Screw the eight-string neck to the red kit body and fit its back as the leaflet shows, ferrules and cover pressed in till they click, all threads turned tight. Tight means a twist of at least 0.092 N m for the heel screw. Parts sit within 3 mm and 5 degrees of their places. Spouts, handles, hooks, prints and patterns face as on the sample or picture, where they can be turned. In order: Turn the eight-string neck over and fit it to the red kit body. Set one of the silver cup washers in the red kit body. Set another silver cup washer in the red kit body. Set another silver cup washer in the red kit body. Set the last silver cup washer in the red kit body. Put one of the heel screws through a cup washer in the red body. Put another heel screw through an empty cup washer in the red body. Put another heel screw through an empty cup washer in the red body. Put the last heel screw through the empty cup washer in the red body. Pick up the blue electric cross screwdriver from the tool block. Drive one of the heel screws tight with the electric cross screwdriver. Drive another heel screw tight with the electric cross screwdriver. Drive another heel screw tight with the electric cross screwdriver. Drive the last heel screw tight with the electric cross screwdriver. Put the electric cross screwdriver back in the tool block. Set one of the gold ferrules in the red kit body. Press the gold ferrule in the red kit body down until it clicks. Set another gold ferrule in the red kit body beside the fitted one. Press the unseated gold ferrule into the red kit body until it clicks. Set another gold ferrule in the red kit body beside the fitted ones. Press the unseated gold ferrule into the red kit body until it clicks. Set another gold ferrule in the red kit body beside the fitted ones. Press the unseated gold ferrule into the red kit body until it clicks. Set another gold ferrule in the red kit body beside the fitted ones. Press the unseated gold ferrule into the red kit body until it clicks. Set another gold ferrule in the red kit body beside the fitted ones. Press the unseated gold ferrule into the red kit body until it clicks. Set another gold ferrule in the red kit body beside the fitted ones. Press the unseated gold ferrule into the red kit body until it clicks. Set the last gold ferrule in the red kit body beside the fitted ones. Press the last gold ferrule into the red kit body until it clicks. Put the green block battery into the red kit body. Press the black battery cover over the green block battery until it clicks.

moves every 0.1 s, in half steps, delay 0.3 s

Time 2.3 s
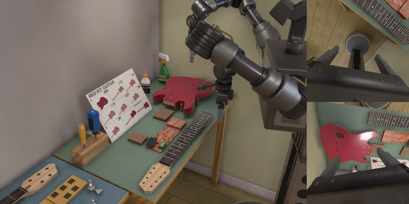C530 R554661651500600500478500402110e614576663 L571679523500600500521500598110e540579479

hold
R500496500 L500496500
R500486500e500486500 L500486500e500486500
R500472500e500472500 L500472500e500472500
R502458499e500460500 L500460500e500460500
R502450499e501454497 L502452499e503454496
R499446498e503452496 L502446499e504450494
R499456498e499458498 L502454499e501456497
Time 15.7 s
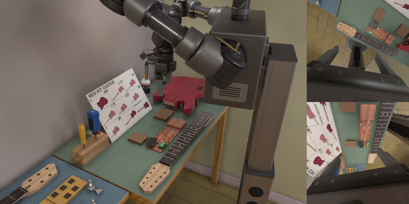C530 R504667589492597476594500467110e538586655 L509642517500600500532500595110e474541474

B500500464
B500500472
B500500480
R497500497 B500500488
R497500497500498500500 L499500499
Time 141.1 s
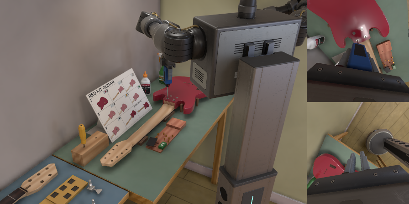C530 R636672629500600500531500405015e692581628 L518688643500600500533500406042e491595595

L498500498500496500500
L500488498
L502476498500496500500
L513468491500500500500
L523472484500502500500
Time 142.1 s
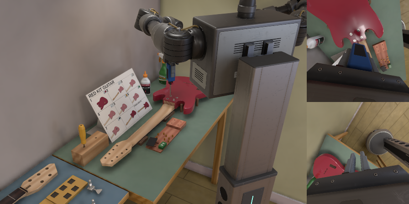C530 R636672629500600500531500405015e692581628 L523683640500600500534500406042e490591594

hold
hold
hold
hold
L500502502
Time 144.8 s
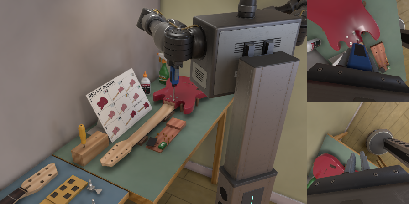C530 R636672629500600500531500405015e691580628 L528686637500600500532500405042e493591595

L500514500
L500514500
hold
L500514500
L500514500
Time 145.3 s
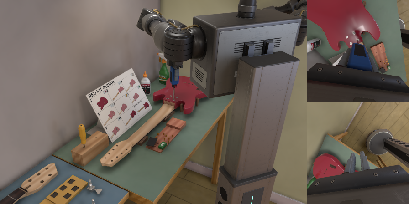C530 R636672629500600500531500405015e691580628 L528687637500600500532500405042e493592595

L500514500
hold
L498514502
L498514502
L500514500
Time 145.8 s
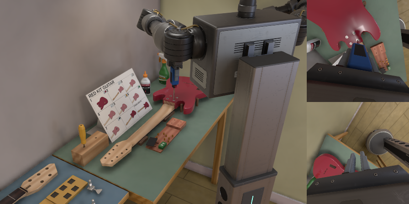C530 R636672629500600500531500405015e691580628 L528687637500600500532500405042e493592595

L500514500
L500514500
hold
L500514500
L500514500
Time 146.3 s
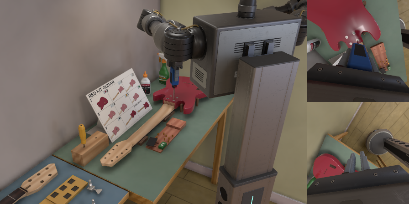C530 R636672629500600500531500405015e691580628 L528688637500600500532500405042e493593595

L500514500
hold
L498514500
hold
L500516500
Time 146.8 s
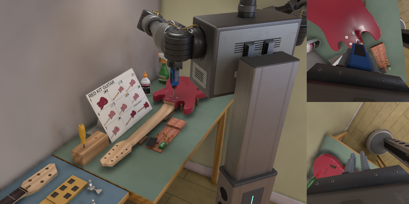C530 R636672629500600500531500405015e691580628 L528688637500600500532500405042e493593595

hold
hold
hold
hold
L500506502500500500500
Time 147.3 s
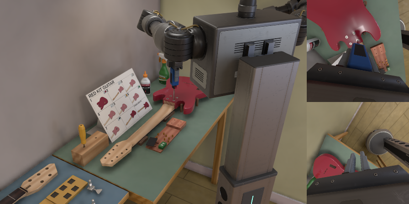C530 R636672629500600500531500405015e691580628 L528689637500600500534500406042e493593595

L500510500500502500500
L500506500500500500500
L498498500500498500500
L498482500500496500500
L494462496500496500500
L485440487
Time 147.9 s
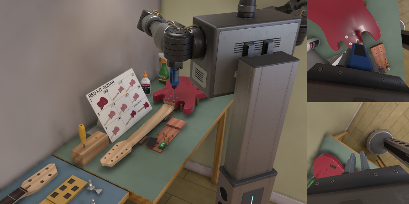C530 R636672629500600500531500405015e691580628 L528689637500600500534500406042e493593595

L470428475e457438482
L449426460e440426471
L432434444e421434457
L416454431498502500500e402456444
L404474424498504500500e399472435
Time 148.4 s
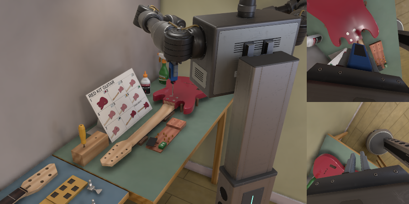C530 R636672630500600500531500405015e691580628 L525678635500600500536500407042e487585593

L395486417500504500500e396482425
L397490417500504500500e399488417
L399490417498504500500e409492414
L408492424498506500500e421492415
L429494442e445492433
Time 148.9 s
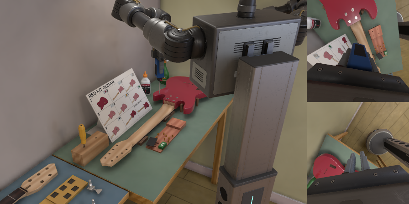C530 R636672630500600500531500405015e692580628 L503667618500600500534500406042e463574578

L455496462e466498455
L479496484e484500479
hold
hold
hold
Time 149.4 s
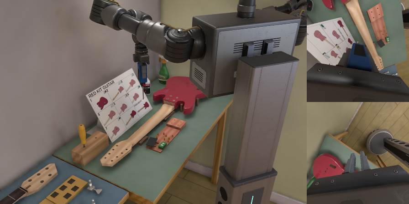C530 R635672629500600500531500405015e692580628 L482666601500600500531500405042e445573559

hold
B500500503
B500500511
B500500524
R498500500 L498500498 B500500537
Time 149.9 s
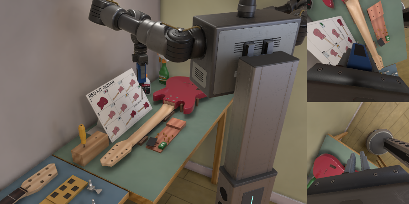C530 R636672629500600500531500405015e691580628 L481666600500600500531500405042e445573558

B500500548
R494498499 L495500495 B500500557
B500500565
B500500571
R501500498 B500500575
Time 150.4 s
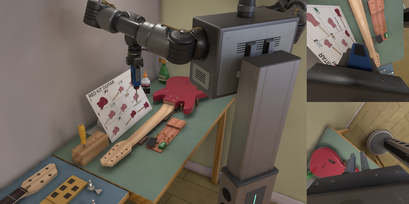C530 R623672634500600500541500409015e679580638 L473666589500600500541500409042e440573544

L501496498 B500500576
B500500576
L501498498 B500500575
B500500570
B500500564
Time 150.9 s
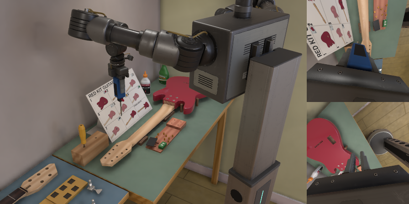C530 R588672639500600500564500423015e641580658 L455666555500600500563500423042e436573503

B500500557
B500500547
L503498503 B500500536
B500500524
R503500503 L501498504 B500500512
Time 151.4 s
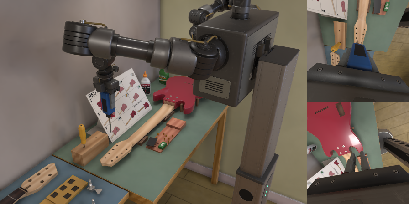C530 R555672635500600500581500441015e602580666 L448666520500600500581500441042e443573465

R506500503 L501496504
hold
hold
hold
hold
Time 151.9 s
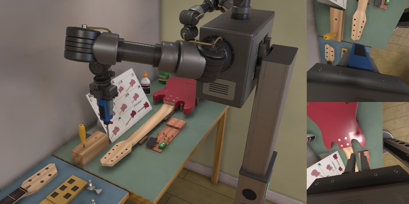C530 R546672632500600500586500448015e589580667 L447666509500600500585500448042e447573454

L493498507
L487498521
L476498541
L466498556
L453498572
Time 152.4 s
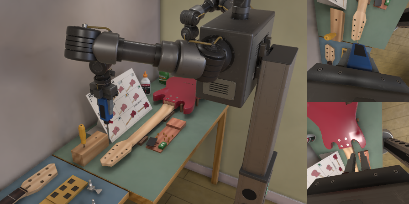C530 R546672632500600500585500448015e590580667 L447666510500600500585500448042e447573454

L446502582
L446510582501500501500
L452518573
L460528559e511520576
L469536548
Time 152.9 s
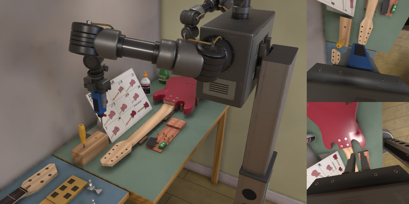C530 R546672632500600500585500448015e590580667 L437666526501600499585499448042e446574470

L477546534
L482552524
L486550517
L489540514
L494526511
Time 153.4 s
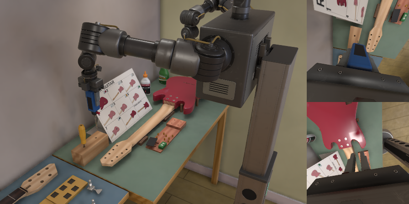C530 R546672632500600500585500448015e590580667 L427674541500600500585500448042e449581488

L497516506
L499506504
hold
hold
hold
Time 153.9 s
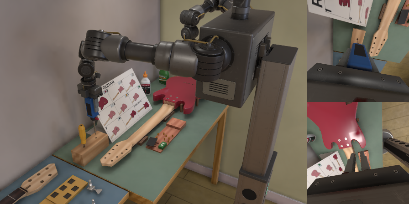C530 R546672632500600500585500448015e590580667 L424684544500600500585500448042e450588494

L500504497
L500512497
L499520499
L500520500
L500518500
L500514500
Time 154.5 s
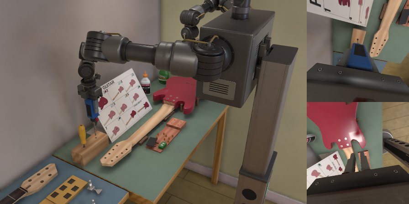C530 R546672632500600500585500448015e590580667 L424686544500600500585500448042e450590495

L500510500
hold
L501500499
hold
hold
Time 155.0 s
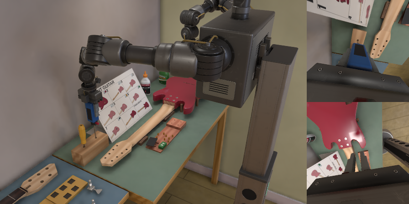C530 R546672632500600500585500448015e590580667 L424691544500600500585500448042e451593496

hold
hold
L500506500
L500514500
L501528499
L500540500
